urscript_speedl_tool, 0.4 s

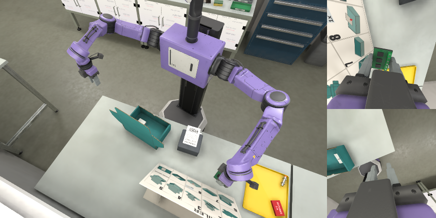R -406 713 613, -1 100 0, -81 -1 58, 30. L 258 829 118, 0 100 0, 69 0 72, 49. Base. Camera 958, -2 86 51, 100 2 0

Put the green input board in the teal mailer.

speedl(in_tool([0.000, -0.003, -0.001, 0.00, 0.00, 0.00]), a=5) # right
rq_move(174) # right
speedl(in_tool([-0.003, 0.002, -0.001, 0.00, 0.00, 0.00]), a=5) # left
rq_move(143) # left
set_base([-0.095, 0.004, -0.225])
